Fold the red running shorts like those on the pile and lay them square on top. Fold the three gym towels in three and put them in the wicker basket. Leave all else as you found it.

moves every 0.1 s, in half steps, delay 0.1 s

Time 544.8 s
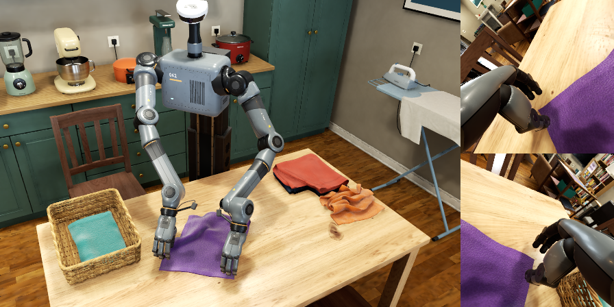C531 R453764517500600498478498402044t516516623i526577625m506577625r485577621e420676614 L509769505500600500526500597043t517483624i526423625m506423624r485423621e552697607

hold
hold
hold
Re492500495 L500498500
Re483500492 Le508506497
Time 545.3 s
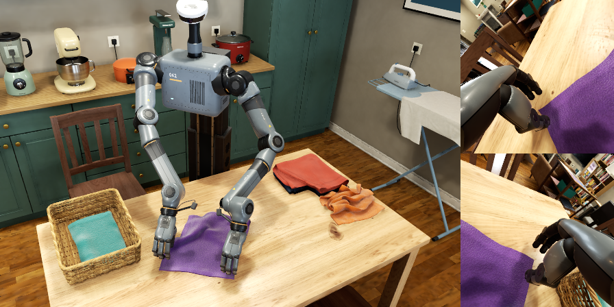C531 R453764517500600498478498402044t516516623i526577625m506577625r485577621e420676614 L509769505500600500526500597043t517483624i526423625m506423624r485423621e552697607

R500498500e475504490 Le512512497
Re471506487 Le512518499
Re469508487 L500498500e512524499
Re469510487 Le514526499
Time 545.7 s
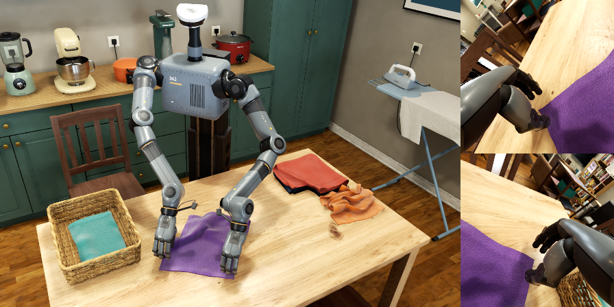C531 R454764517500600498478498402044t516516623i526577625m506577625r485577621e415677612 L509769505500600500526500597043t517483624i526423625m506423624r485423621e554700607

Re471514489 Le514528497
Re473514489 Le514528497
R500500500e475514490 Le514528497
Re479516492 Le514530497
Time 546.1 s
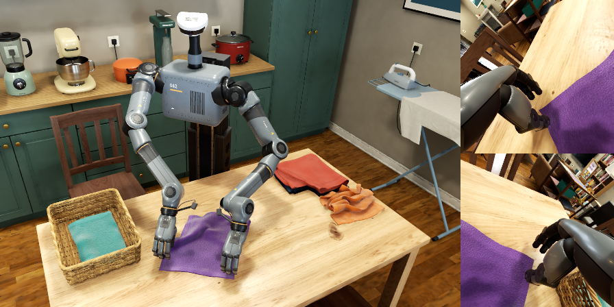C531 R453764517499600497478497402044t516516623i526577625m506577625r485577621e409679610 L509768505500600500526500597043t517483624i526423625m506423624r485423621e557706606

Re481516492 Le512528497
R500500500e482514494 L500500502e510524497
Re486512495 Le508522497
Re490510497 Le506518497
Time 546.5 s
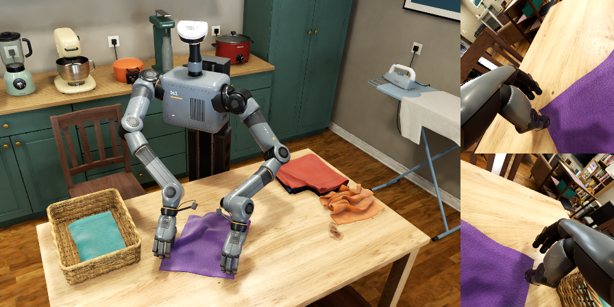C531 R454764517500600497478497402044t516516623i526577625m506577625r485577621e405683608 L509768505500600500526500597043t517483624i526423625m506423624r485423621e560712606

Re494508497 L500502500e504512498
R500502502 Le502508498
hold
hold
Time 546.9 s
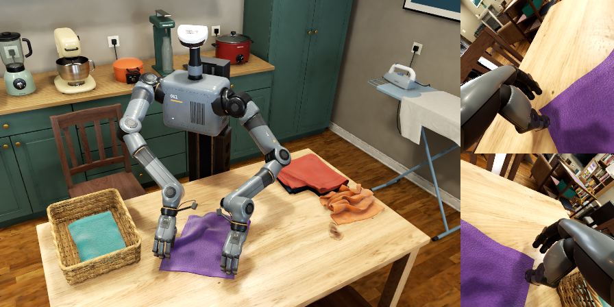C531 R454764517499600498478498402044t516516623i526577625m506577625r485577621e403684608 L509769505500600500526500597043t517483624i526423625m506423624r485423621e561715606

hold
R500506500502500498500 L500504504
R502512500 L501506506
R502516500 L501510508
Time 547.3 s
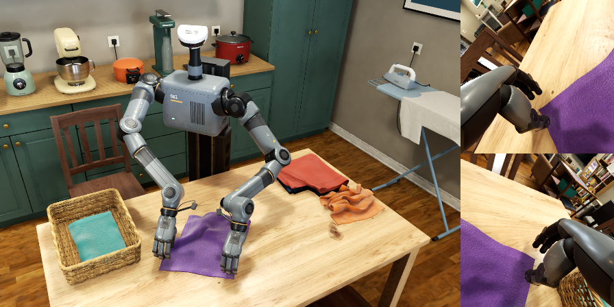C531 R454765517500600499478499402044t516516623i526577625m506577625r485577621e403685608 L509769505500600500526500597043t517483624i526423625m506423624r485423621e561715606

R502522500500498500500 L501514510
R502528498502498500500 L501520512
R502532498502498500500 L501524510500500498500
R502534500502498500500 L501528508
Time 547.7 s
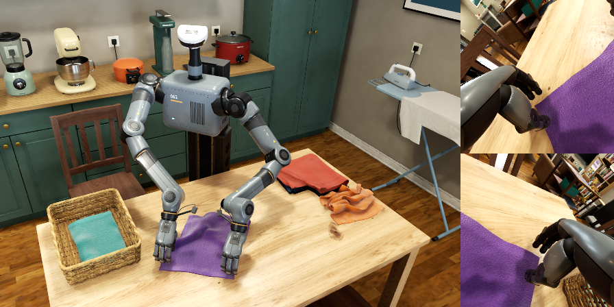C531 R454770517500600500479500402044t516516623i526577625m506577625r485577621e406688608 L510772507500600500526500597043t517483624i526423625m506423624r485423621e562716608

R502536500 L499530506
R500530500500498500500 L500528504
R500524502 L500524500
R500516500 L500518500
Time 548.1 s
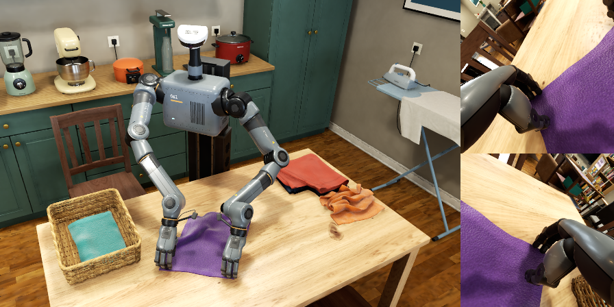C531 R454777517500600501480501402044t516516623i526577625m506577625r485577621e410692610 L510778508501600500526500597043t517483624i526423625m506423624r485423621e560718609

R500512500 L500512500
R500508500 L500508502
hold
Rt501500501i500499500
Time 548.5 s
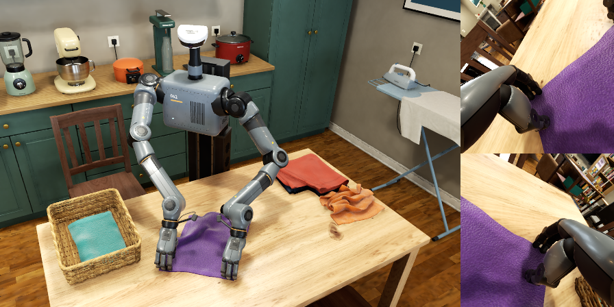C531 R454779517500600500481500402044t516516623i526577625m506577625r485577621e412694610 L510780508500600500526500597043t517483623i526423625m506423624r485423621e559718609

Li500500499
Rt501501501
R500506500
R500510500 Lm500499501
R500510500m500501500
hold
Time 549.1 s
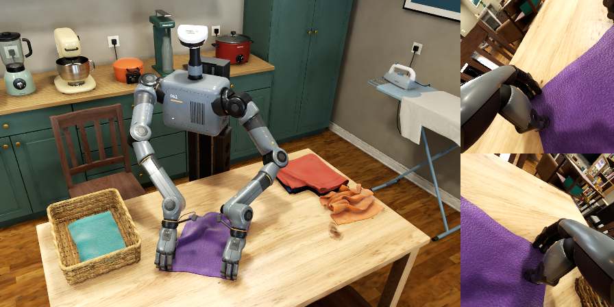C531 R454779517500600500481500402044t517516624i526577625m506576625r485577621e412694610 L510780508500600500526500597043t517483623i526423624m506423624r485423621e559718609

hold
Rt500506500i500495500m500495500r500495500 Lt500495500i500504501m500505500r500505500
hold
Ri500495500r500495500 Li500504500m500506500r500505500
Rt501506499i500495500m500495500r500495500 Lt500496500i499506500m500505500r500505500
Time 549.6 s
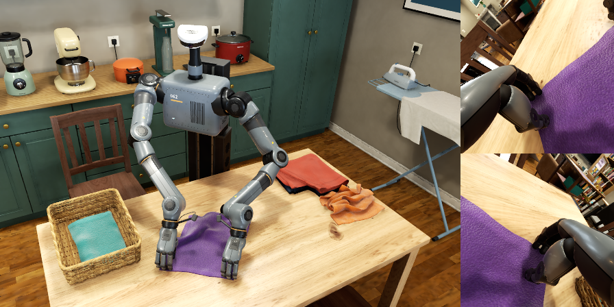C531 R455779517500600500481500402039t516518624i526574625m506573624r485574621e412694610 L510780508500600500526500597038t517481624i526425625m506426625r485427621e559718609

Rt501506499i500495500r500495500 Lt500496500m500505500r500505500
Rt501506500i499495500m500495501r500495500 Lt500496500i500505500m500505500r500505500
Rt500505500i499494500m500496500r500495500 Lt500495500i499506500m500505500r500505500
Rt500505500i499494500m500495500r500495500 Lt500495500i499506500m500505500r500505500
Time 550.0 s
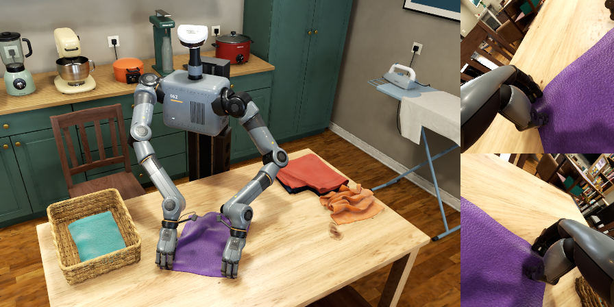C531 R455779517500600500481500402030t517522624i526569625m506568625r486568621e412694610 L510780508500600500526500597030t516478624i526430625m506432625r486433621e559718609

Rt500506500i499494500m500495500r500495500 Lt500495500i499506500m500506500r500505500
Rt500506500i499494500m500495500r500495500 Lt500495500i499507500m500506500r500505500
Rt501506500i499493500m500495500r500495500 Lt500494500i499507500m500506500r500505500
Rt501507499i499493499m500495500r500495500 Lt501494499i499508499m500506499r500505500
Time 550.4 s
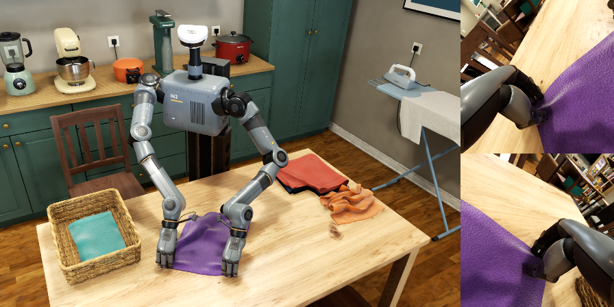C531 R455779517500600500481500402021t516525624i525563625m506562625r486562621e412694610 L510780508500600499526500597020t516474624i525437625m506438625r486439621e559718609

Rt501508499i499492499m500495500r500495500 Lt501493499i499508499m500506499r500505500
Ri499493499m500495500r500494500 Li499508499m500506500r500505500
Rt500506500m500495500r501494500 Lt500496500i499507499m500505500r500505500
Rt500506500i499495500m500495500r501494500 Lt500496500i499507499m500506499r500505500
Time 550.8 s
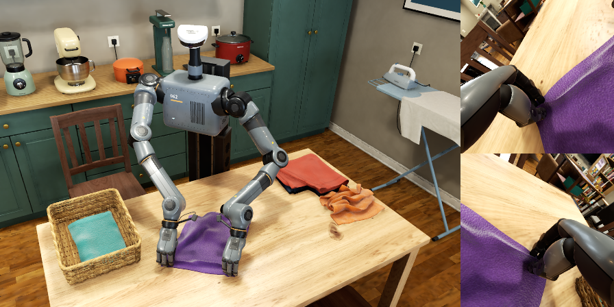C531 R455779517500600500481500402008t517531624i524555625m506556625r487555621e412694610 L510780508500600500526500597007t517468623i524444625m506444625r487445621e559718609

Rt500501500i500495500m500495500r501494500 L502510500t500494500i499507499m500507499r500505500
Ri499494499m500494500 Lt500499499m500507499r500505500
Rt500503499i500497499m500496499 Lt501491498i499507498m500503499
Rt502518495i499492497m500497498 Lt502476492i499513495m500507496
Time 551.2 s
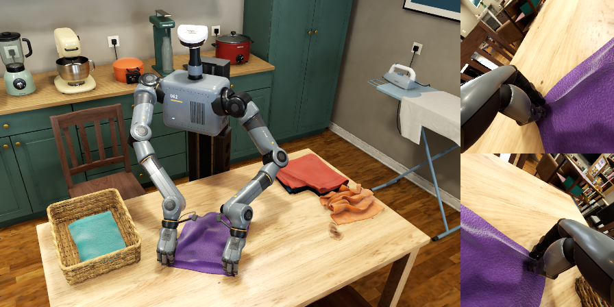C531 R455779517500600500481500402004t517531624i524551625m506552625r487548622e412694610 L510779508500600499526501597004t516469624i524449625m506448626r487451621e559718609

Rt503531489i499486494m500494496 Lt504464486i499518492m500510494
Rt505539482i498481490m500491494 Lt505463483i498520490m500511494
Rm500490494 Lt505464483
Rt505537483i498480490
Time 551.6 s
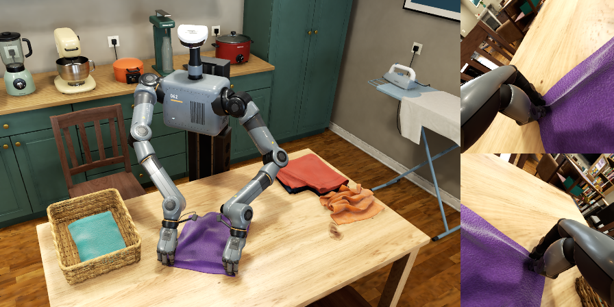C531 R455779517500600500481500402001t516533624i524549625m506552625r487547621e412694610 L510779509500600500526500597000t516466624i524451624m506449625r487453621e559718609

Li498520490
hold
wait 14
R498500498 L500500496
R498490498 L500492496
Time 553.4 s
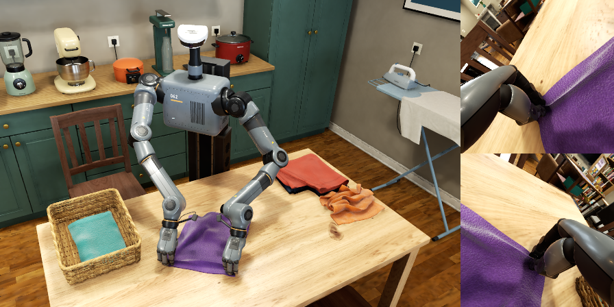C531 R455779518500600500481500402001t516534624i524551625m506552625r487547621e412694610 L510779509500600500526500597000t516466624i524450625m506449625r487453621e559718609

R498476498e481476490 L500478496
R498458500 L500462498t505465484
R498444502 L498446500
R502436502 L500438500
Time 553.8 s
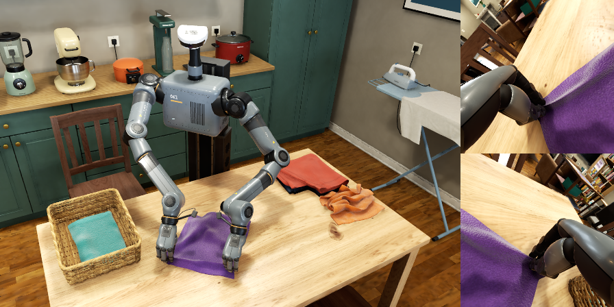C531 R454773517500600500481500402001t516535624i524551625m506553625r487547621e408690609 L510774508500600500526500597000t516465624i524450625m506449625r487453621e561717609

R502432502500502500500 L500436500m500512494
R502434504e473458491 L502436500498502500500
R503434508500502500500e472458495 L502436504i498521490
R503432512498504500500e474462496 L501434506498502502500
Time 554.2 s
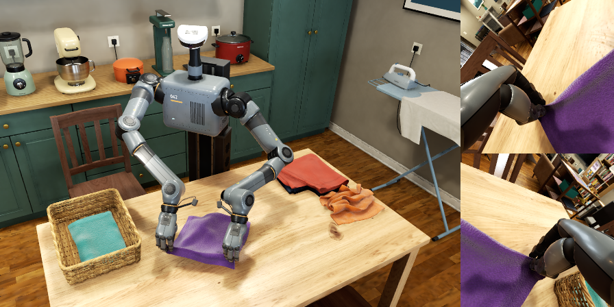C531 R455759518500600500480500402001t516535624i524551625m506553625r487547621e402682607 L510760508501600499527501596000t516465624i524450625m506448625r487453621e564713608

R505432514e476462496 L501432506498504502500
R505434514498504500500e478462498 L503432506t505464484
R503434512 L501432506500504500500
R501434510500502500500 L500432504t505464483m500513493
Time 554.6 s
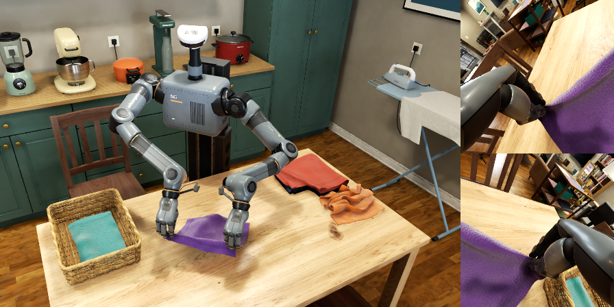C531 R456744521500600498477498403001t516535624i524551625m506553625r487547621e396674606 L510746509500600498529502596000t516465624i524451624m506448626r487453621e568708607

R501436508500502500500 L500434504498502500500
R502434504498504500500 L500432502498502502500e515472491
R502434502498504502500 L500432500498502502500
R500432498498502502500e496462500 L500434498496502500500
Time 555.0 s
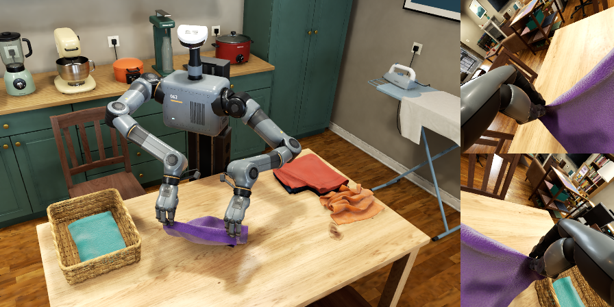C531 R456732522500600497475497403001t516535624i524551625m506553625r487547621e393667607 L510733510499600497530504595000t516465624i524451625m506448626r487453621e571703605

R498434496498502502500e496462500 L499434494496502500500
R499432494498502500500e498464502 L497434492498502502500
R497434492496502500500 L495432487498504502500
R497436492496502502500 L497436488498502502500
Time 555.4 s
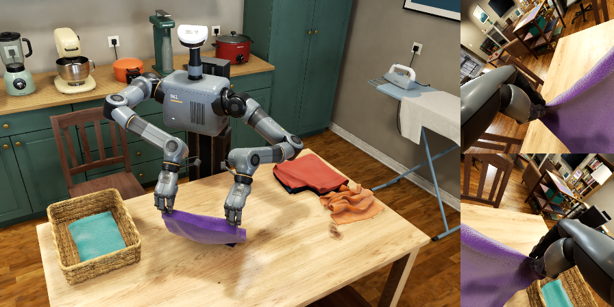C531 R455716521499600494474494404001t516535624i524551625m506553625r487547621e392659607 L510717508498600494532506594000t516465624i524451625m506448626r487453621e572698602

R497432490 L498432484496502502500
R495432487498502502500 L496434484
R495434487 L494432481496502502500
R495434486496502500500e508470501 L494434481496502502500
